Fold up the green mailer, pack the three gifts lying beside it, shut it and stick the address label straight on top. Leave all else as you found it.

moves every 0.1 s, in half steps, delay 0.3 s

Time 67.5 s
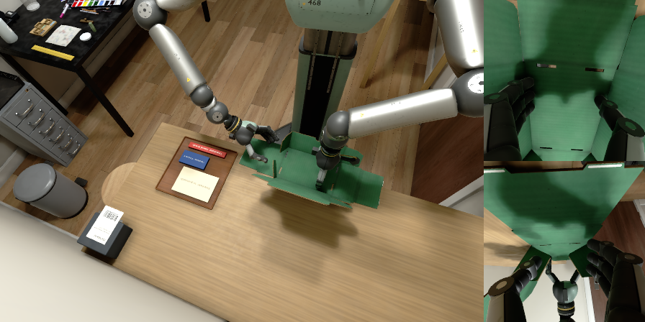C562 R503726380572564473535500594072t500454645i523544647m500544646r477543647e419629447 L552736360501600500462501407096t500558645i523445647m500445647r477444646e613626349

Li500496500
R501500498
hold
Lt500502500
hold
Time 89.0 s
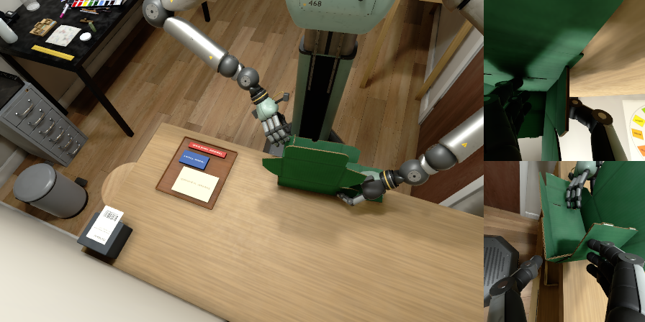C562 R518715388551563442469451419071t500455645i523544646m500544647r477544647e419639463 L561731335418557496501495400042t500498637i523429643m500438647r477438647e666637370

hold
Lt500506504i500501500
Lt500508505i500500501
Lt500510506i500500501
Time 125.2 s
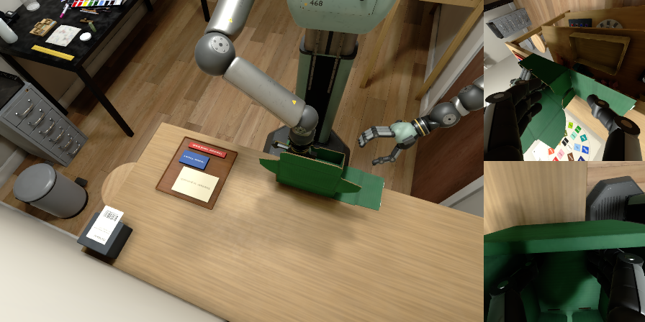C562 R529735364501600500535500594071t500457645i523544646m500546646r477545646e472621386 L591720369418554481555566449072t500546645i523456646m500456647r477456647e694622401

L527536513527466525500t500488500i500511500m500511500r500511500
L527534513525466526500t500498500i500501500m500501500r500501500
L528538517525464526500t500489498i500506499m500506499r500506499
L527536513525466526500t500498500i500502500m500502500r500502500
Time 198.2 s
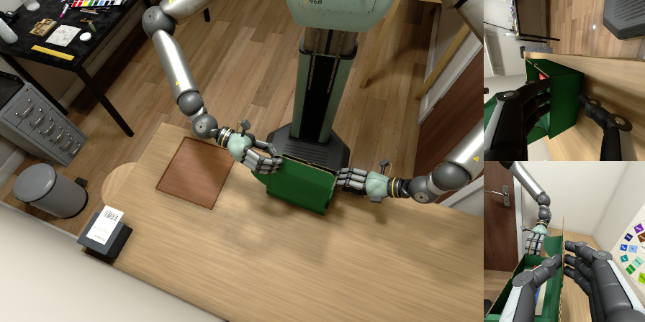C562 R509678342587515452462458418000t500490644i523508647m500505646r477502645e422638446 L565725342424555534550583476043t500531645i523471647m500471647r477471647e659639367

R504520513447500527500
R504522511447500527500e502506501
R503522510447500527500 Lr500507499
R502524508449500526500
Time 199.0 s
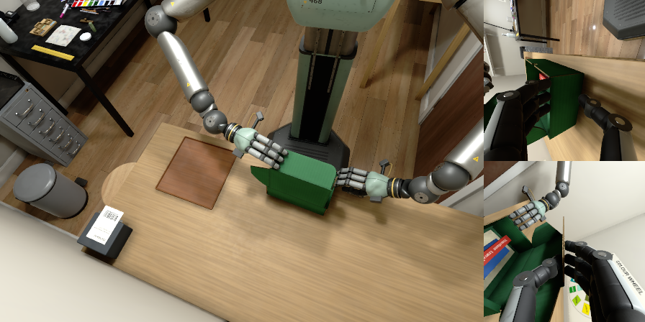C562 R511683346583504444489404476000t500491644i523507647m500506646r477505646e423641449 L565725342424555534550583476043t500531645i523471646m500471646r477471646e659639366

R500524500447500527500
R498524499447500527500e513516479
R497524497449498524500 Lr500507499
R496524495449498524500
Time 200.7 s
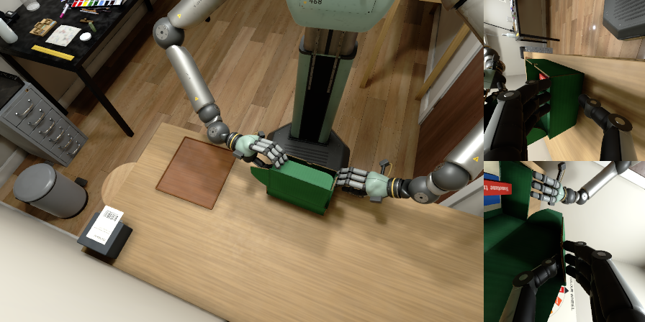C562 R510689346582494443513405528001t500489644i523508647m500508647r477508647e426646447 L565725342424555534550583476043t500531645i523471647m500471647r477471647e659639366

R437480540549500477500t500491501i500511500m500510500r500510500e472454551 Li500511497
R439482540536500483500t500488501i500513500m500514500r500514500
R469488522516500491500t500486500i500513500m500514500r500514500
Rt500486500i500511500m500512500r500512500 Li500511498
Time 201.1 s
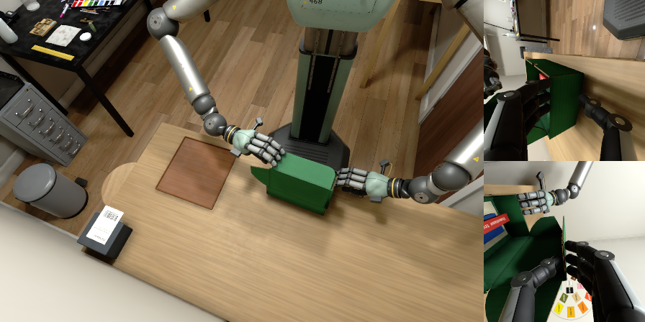C562 R505685350582502443495401489006t500487644i523511646m500511646r477511646e421639455 L565725342424555535550583476043t500531645i523471647m500471647r477471647e659639366

Rt500486500i500511500m500511500r500511500
Rt500487500i500511500m500511500r500511500
Rt500487500i500512500m500511500r500511500
Rt500487500i500512500m500512500r500512500
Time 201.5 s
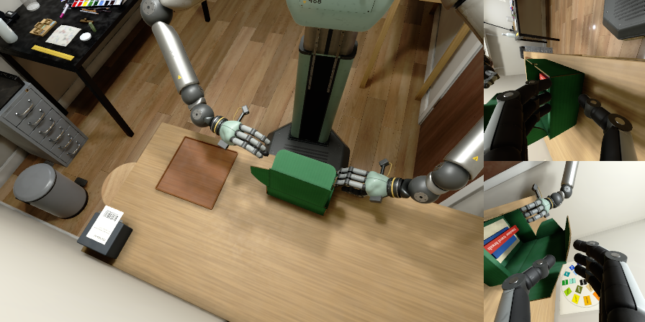C562 R499684354582504443489403477036t500472645i523526646m500526646r477526646e419636458 L564725342424555534550583476042t500531645i523471646m500471646r477471646e659639367

Rt500487500i500512500m500512500r500512500
Rt500487500i500512500m500512500r500512500 Lr500506499
Rt500487500i500512500m500512500r500512500 Li500510498
Rt500487500i500512500m500512500r500512500 Lm500509498
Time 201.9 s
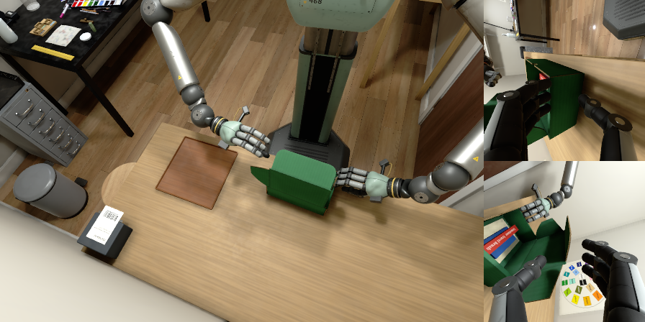C562 R499684354582504443489403477064t500458645i523540647m500540646r477539646e419636458 L564725342424555534550583476042t500531645i523471646m500471646r477471647e659639367

Rt500488500i500512500m500512500r500512500
Rt500486500i500511500m500512500r500512500 Lm500509498
Rt500490500i500511500m500511500r500511500 Lm500509499
Rt500489500i500511500m500509500r500510500
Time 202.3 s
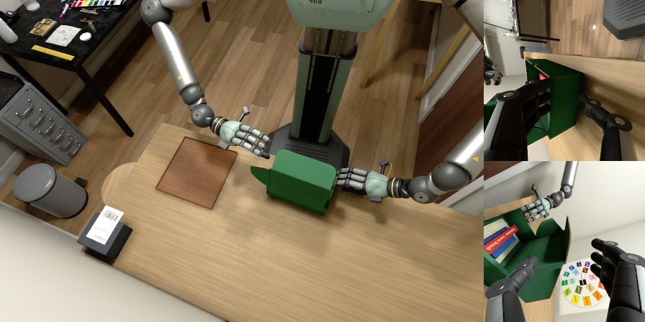C562 R499684354582504443489403477093t500444645i523554647m500554647r477554647e419636458 L564725342424555534550583476043t500531645i523471646m500471646r477471646e659639367

Rt500487499m500510500r500511500
Rt500491499i500507500m500508500r500507500 Li500511499
Rt500496500r500504500
R500500500501500502500
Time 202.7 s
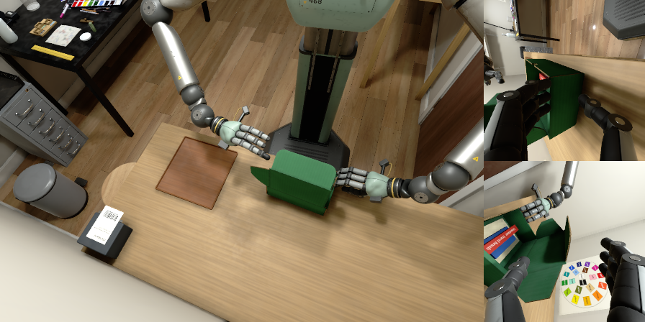C562 R499684354582504443489403477119t500430645i523568647m500568647r477568647e419636458 L564725342424555534550583476043t500531645i523471646m500471646r477471646e659639367

R496498507487494512500
R491494517471486528500
R487492521462482534500 Li500511498
R488492522461480537500
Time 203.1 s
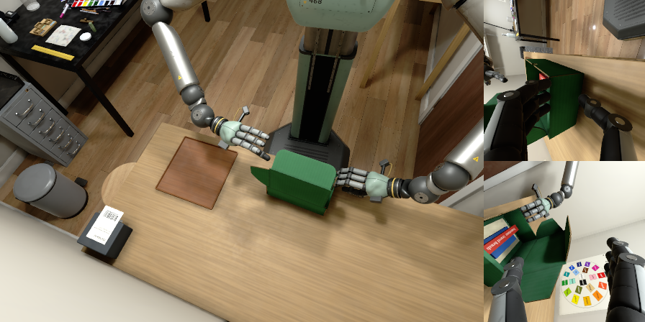C562 R499684354583505444491403478126t500424645i523574647m500574647r477574647e419635458 L565725342424555534550583476043t500531645i523471647m500471647r477471647e659639366

R490492522461480537500
R489494520462482534500
R488498516464482534500 Lr500507499
R490502514464484534500
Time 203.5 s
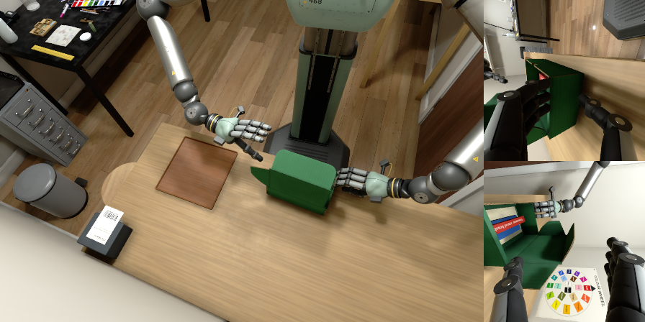C562 R497683359587512452517402506126t500424645i523574647m500574647r477574647e417629459 L565725342424555534550583476043t500531645i523471647m500471647r477471647e659639366

R490506509462482534500
R490514507459480536500
R487524500457480536500
R489536493457480536500
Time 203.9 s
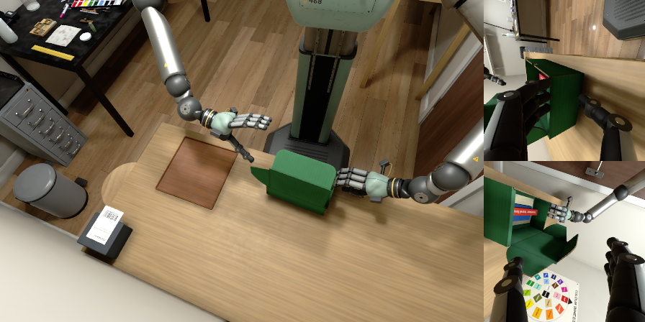C562 R494683363588522458539415536126t500424645i523574647m500574647r477574647e416625460 L565725342424555534550583476043t500531645i523471647m500471647r477471647e659639366

R496542487458480534500e504500465
R502544485458480534500e505500463
R508548485458480534500e507504462 Lm500510498
R517552486460478533500
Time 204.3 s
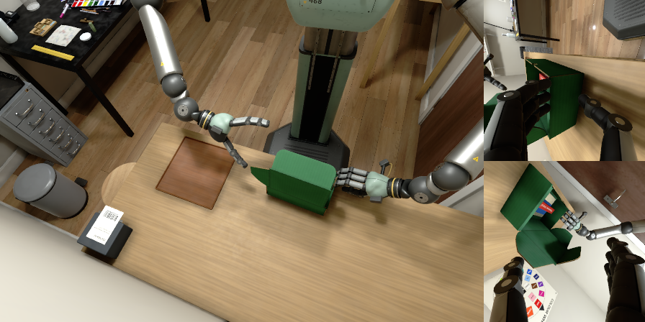C562 R492689362586533462550444565126t500424645i523574647m500574647r477574647e416624456 L565725342424555534550583476043t500531645i523471647m500471647r477471647e659639366

R525552486460478533500
R531552486462478533500
R522536491473484523500
Lr500508499
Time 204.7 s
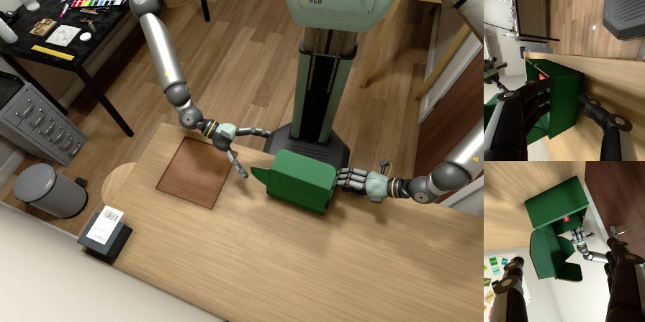C562 R494700358583542463548480585126t500424645i523574647m500574647r477574647e418625447 L565725342424555534550583476043t500531645i523471647m500471647r477471647e659639366

R501500502 Li500511497
hold
hold
R509498514 Lr500507499
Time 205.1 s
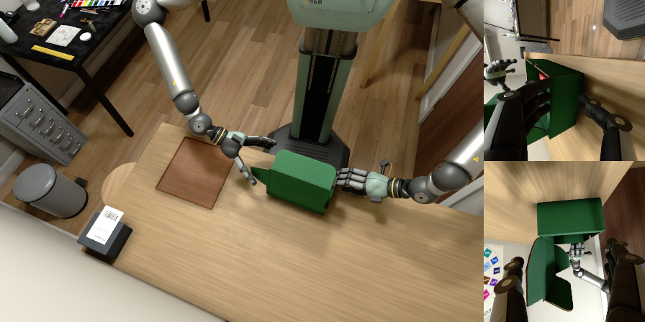C562 R497707357580547464541500591126t500424645i523574647m500574647r477574647e419626444 L565725342424555534550583476043t500531645i523471647m500471647r477471647e659639366

R516500531 Li500511498
R519500540
R523500541
R530498535
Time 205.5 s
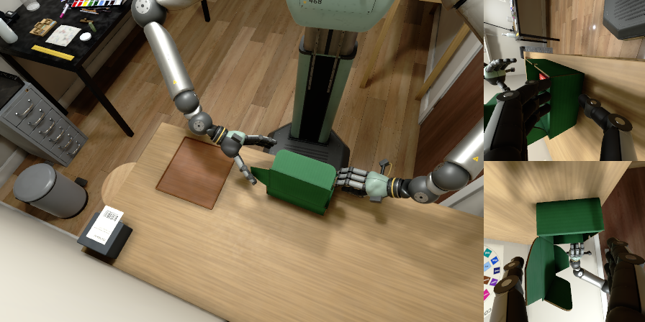C562 R498707359580547464541500591126t500424645i523574647m500574647r477574647e419626446 L564725342424555534550583476042t500531645i523471646m500471646r477471647e659639367

R538498530t500501500
R542500523
R546500513t500504501 Li500510499
R549498504e507506475
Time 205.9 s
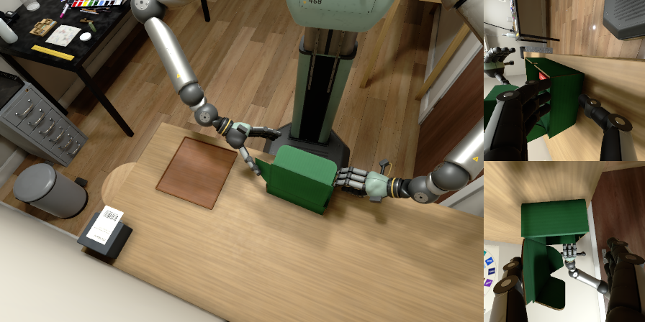C562 R503707367580547463542500591126t500422644i523574647m500574647r477574647e418627450 L564725342424555535550583476042t500531645i523471646m500471646r477471647e659639366

R550500493t500506503
R549500483500498500500t500506503
R545500476t500507504
R538498465t500508504
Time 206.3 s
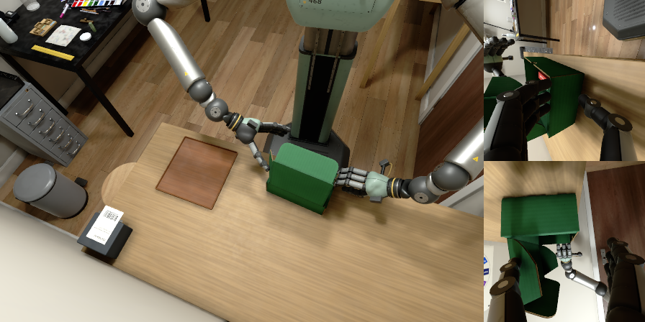C562 R512707369580547463543499590126t500421643i523574647m500574647r477574647e419628447 L565725342424555535550583476042t500531645i523472646m500471646r477471647e659639366

R528498460 Li500510499m500509499
R516500455t500504501
R507500456t500502500
R501500468t500499499
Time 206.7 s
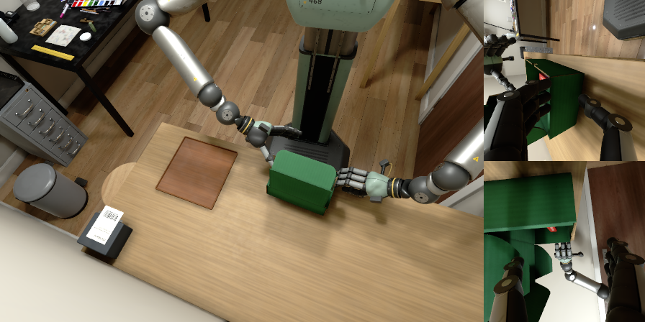C562 R520707363580547463542499591126t500426646i523574647m500574647r477574647e422631439 L564725342424555534550583476042t500531645i523471646m500471646r477471647e659639366

Rt500497499 Lr500507498
Rt500495498
R500498500t500495498
Rt500494498
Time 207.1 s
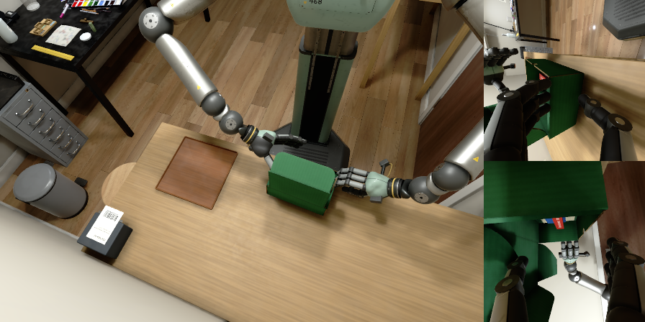C562 R522707356580547463542499591126t500430647i523574647m500574647r477574647e424632435 L565725342424555534550583476043t500531645i523471647m500471647r477471647e659639366

Rt500494498
hold
R498500499t500496498 Lr500508498
Rt500496498
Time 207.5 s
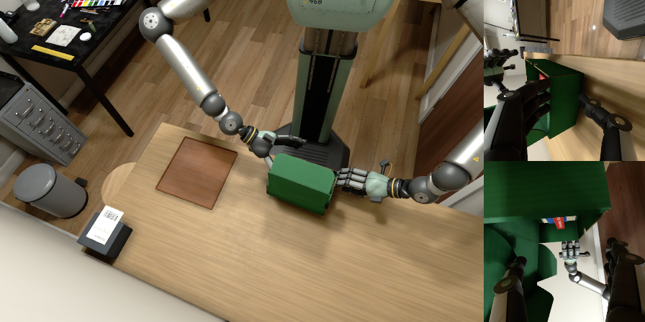C562 R522707356580547463542499591126t500427646i523574647m500574647r477574647e424632434 L565725342424555535550583476043t500531645i523471647m500471647r477470646e659639366

Lm500510498
hold
Li500511498
R495500516t500502499i500497500m500497500r500497500 Lr500508499
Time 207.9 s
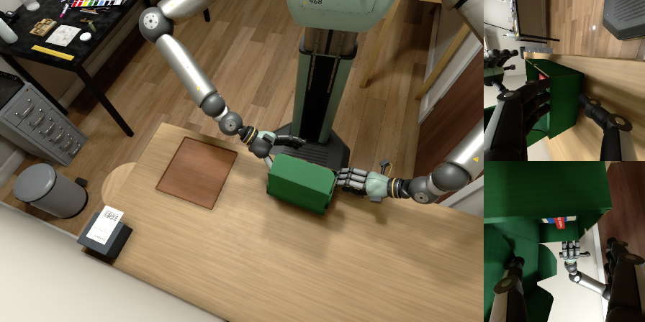C562 R521707356580547463542499591126t500424645i523574647m500574647r477574647e424632434 L565725342424555535550583476043t500531645i523471647m500471647r477471646e659639366

R478498553t500506500i500494500m500493500r500493500
R456496576t500510500i500491500m500491500r500491500
R433490562506500498500t500511500i500490500m500490500r500490500e472470565
R427478527515500495500t500510500i500490500m500490500r500490500e481464539 Lr500508499
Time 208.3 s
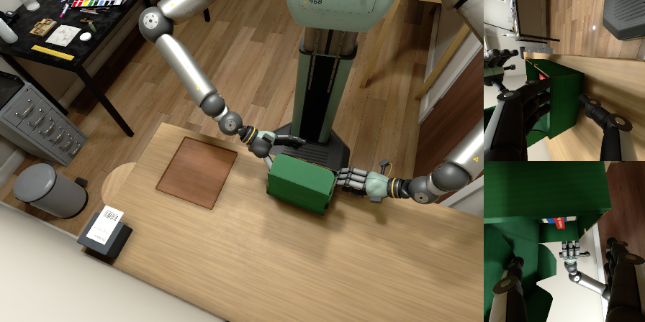C562 R520707358580547463542500591126t500426645i523572647m500572647r477572647e422631439 L565725342424555535550583476043t500531645i523471647m500471647r477471646e659639366

R440456481529500491500t500508500i500490500m500489500r500490500e492464500 Lm500509498
R456440451542498487500t500506500i500490500m500489500r500490500e503470463 Li500510498
R467430435552498484500t500506500i500490500m500489500r500489500e513470433
R475430430554498486500t500507500i500490500m500489500r500489500
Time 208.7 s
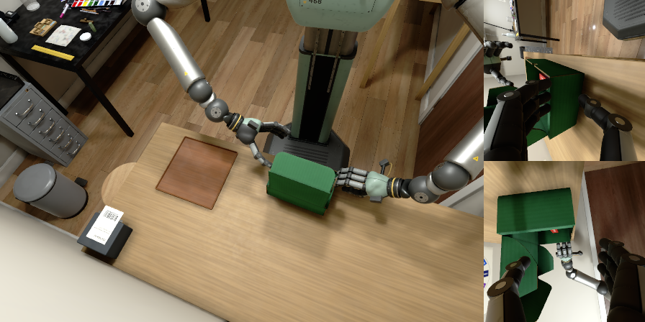C562 R507703368581548466542492590104t500438645i523559647m500560647r477560647e418624448 L564725342424555534550583476042t500531645i523471646m500471646r477471646e659639366

R485438431552496486500t500508500i500490500m500489500r500489500
R497450434550494485500t500508500i500489500m500489500r500489500
R505458436550492485500t500509500i500489500m500489500r500489500
R516464437548492487500t500509500i500495500m500495500r500495500
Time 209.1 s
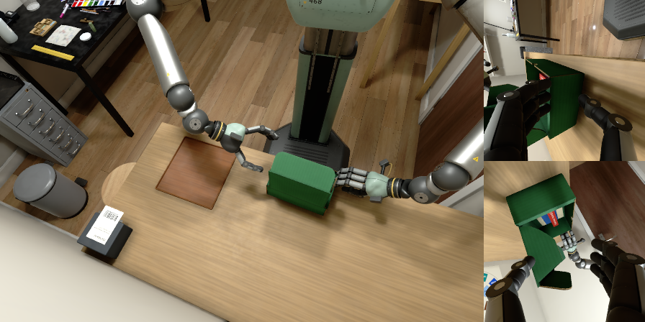C562 R500689355587548486538455581084t500444646i523547647m500546647r477547647e422618433 L564725342424555534550583476043t500531645i523471646m500471646r477471647e659639366

R536472439543494489500t500510500i500495500m500496500r500495500
R555482441537494491500t500510499
R578494447529494491500t500509499
R579502457521496494500t500503499i500496499m500496499r500496499 Li500510499m500509499
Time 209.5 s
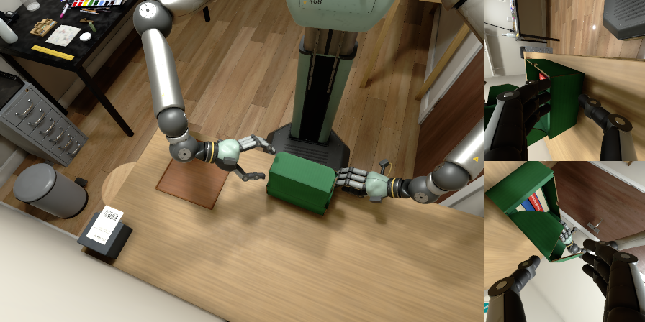C562 R502681342591540507528425560065t500454646i523537647m500536647r477537647e437617410 L564725342424555534550583476043t500531645i523471646m500471646r477471646e659639367

R546504480i500499500m500499500r500500499
Rt500503500
Ri500501500m500501500
hold
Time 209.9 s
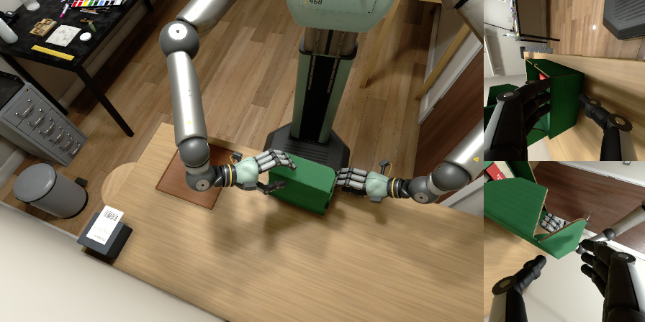C562 R517680331593532519521413545054t500462645i523534647m500533647r477533647e453620396 L565725342424555534550583476043t500531645i523471647m500471647r477471647e659639367

hold
Li500510498
R501502502
Lm500510498
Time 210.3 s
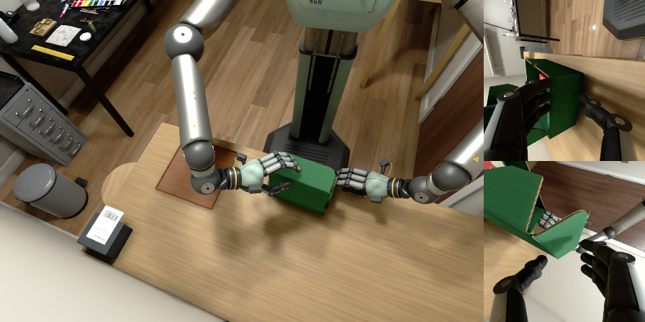C562 R517680331593532518521413545052t500464645i523534647m500534647r477534646e452620396 L565725342424555534550583476043t500531645i523471647m500471647r477471647e659639367

hold
Lr500508498
hold
hold
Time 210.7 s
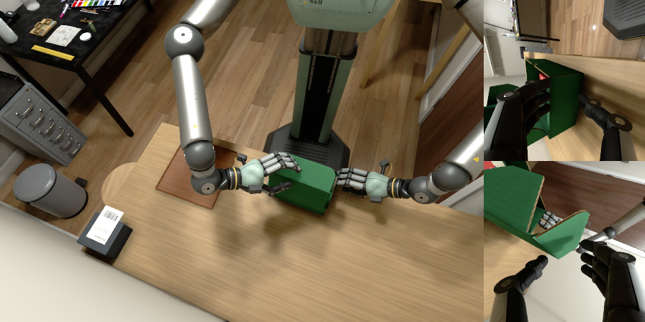C562 R517680331593532518521413545052t500464645i523534647m500534647r477534646e452620396 L565725342424555534550583476043t500531645i523471647m500471647r477471647e659639367

R507504517495498504500 Li500510498
R517510536488496508500
R521512548477494515500
R520512550469490522500
R521512548465488528500
R522518545461488531500 Li500510498
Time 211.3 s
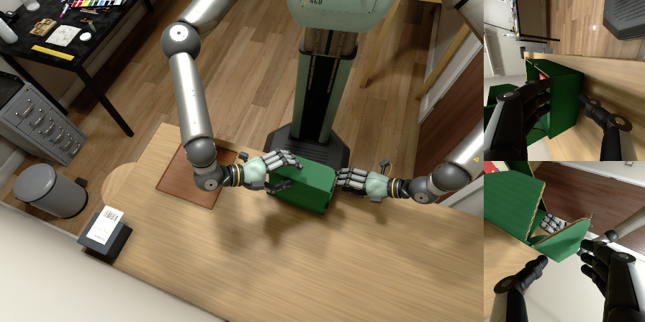C562 R519682336591537517524418551052t500464645i523534647m500534647r477534646e446619401 L565725342424555535550583476043t500531645i523471646m500471647r477471646e659639367

R521524542462490533500
R518526538464490534500i500499500
R517532536465490536500e492470507 Lr500508499
R516536533466490538500e501468496
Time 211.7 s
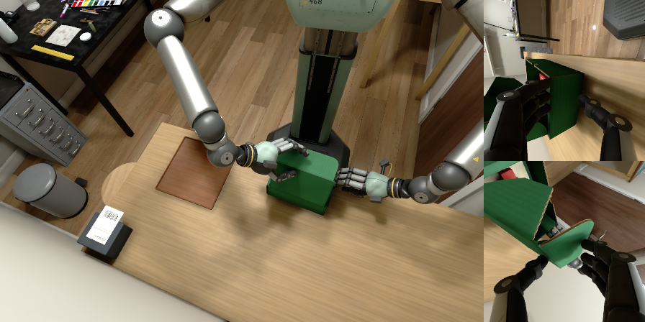C562 R524686346580559511534441573052t500464645i523535647m500534647r477534646e438613408 L565725342424555534550583476043t500531645i523471646m500471646r477471646e659639367

R511524522477494526500e503484495
R504508507491498511500i500498499e505492494
R499504502e503500497
Ri500497499
